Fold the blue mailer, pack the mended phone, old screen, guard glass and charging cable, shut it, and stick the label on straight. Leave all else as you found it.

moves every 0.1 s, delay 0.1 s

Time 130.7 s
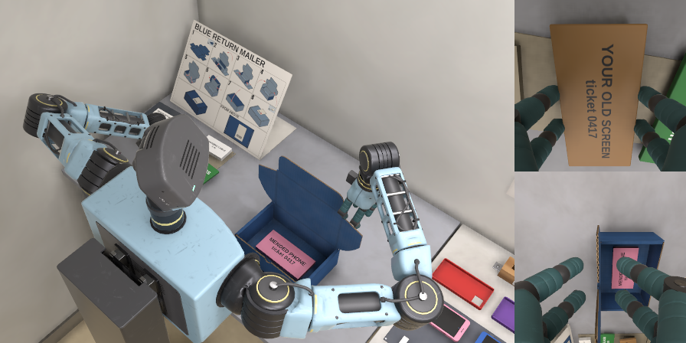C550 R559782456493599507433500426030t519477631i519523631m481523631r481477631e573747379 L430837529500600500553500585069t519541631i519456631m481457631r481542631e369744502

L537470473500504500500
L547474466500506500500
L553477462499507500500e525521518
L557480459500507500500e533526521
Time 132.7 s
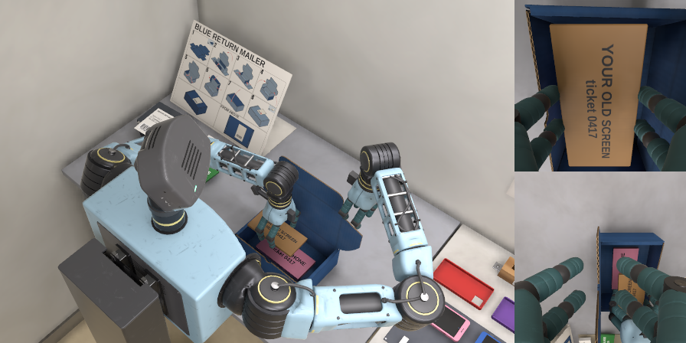C550 R560782456493599507433500426030t519477631i519523631m481523631r481477631e573747379 L516822469499600501567500575069t519541631i519456631m481457631r481542631e449773502

L506500495
hold
hold
hold
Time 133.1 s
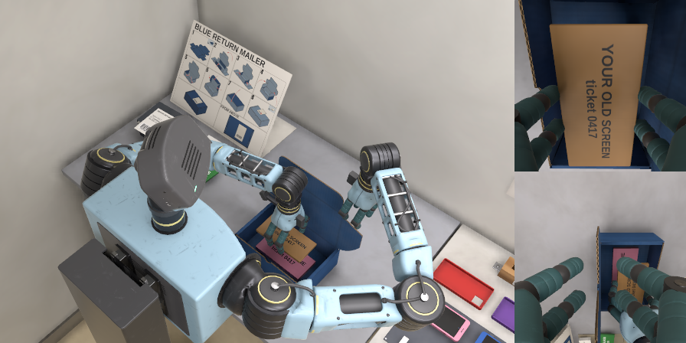C550 R560782456493599507433500426030t519477631i519523631m481523631r481477631e573747379 L519822467500600501567499574069t519541631i519456631m481457631r481542631e450773501

hold
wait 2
L497500501
hold
hold
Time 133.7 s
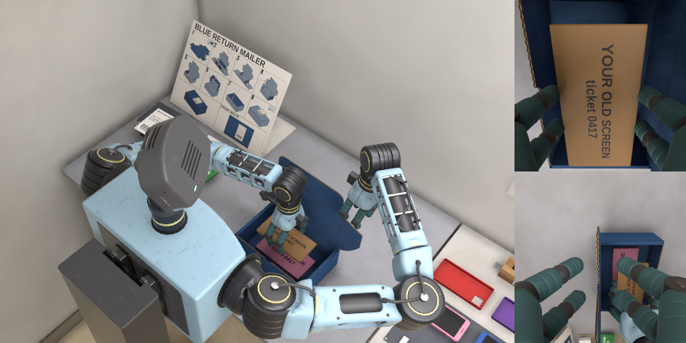C550 R560782456493599507433500426030t519477631i519523631m481523631r481477631e573747379 L518822467501600501567499574069t519541631i519456631m481457631r481542631e450773501

hold
L498499500
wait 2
L499515501499501501500
L500532501
L500546501
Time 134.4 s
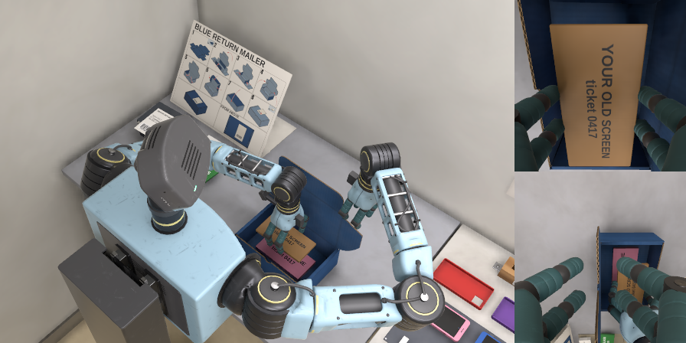C550 R560782456493599507433500426030t519477631i519523631m481523631r481477631e573747379 L518824467500600500567500574069t519541631i519456631m481457631r481542631e450774501

L499549500
L498542500
L498530499
L498517499
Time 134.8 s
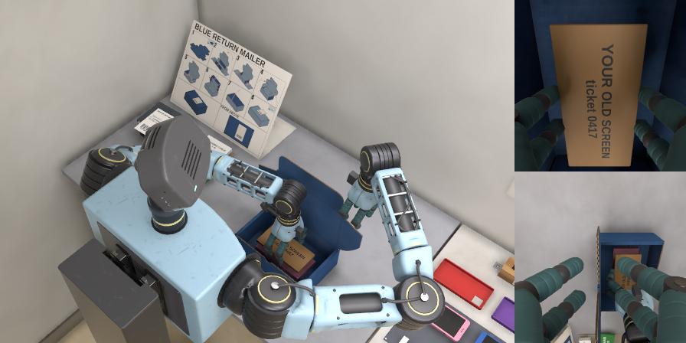C550 R560782456493599507433500426030t519477631i519523631m481523631r481477631e573747379 L519839468499600500568501574069t519541631i519456631m481457631r481542631e449779498

L499508500
hold
hold
hold
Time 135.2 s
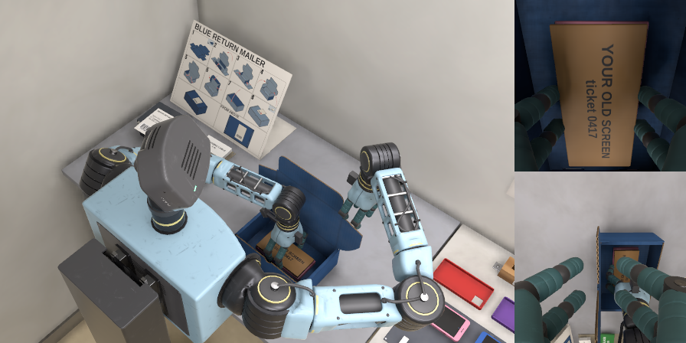C550 R560782456493599507433500426030t519477631i519523631m481523631r481477631e573747379 L519842468499600500568501574069t519541631i519456631m481457631r481542631e449779497

hold
Lt500496500i500507500m500506500r500494500
L499498500t501500500i500499500m500499500r500501500
L499497499t500502500i500498500m500498500r500502500
L499494499t500504500i500496500m500496500r500504500
L498487499500499499500t499512500i500490500m500490500r500510500
L497477500t500514500i500487500m500487500r500513500
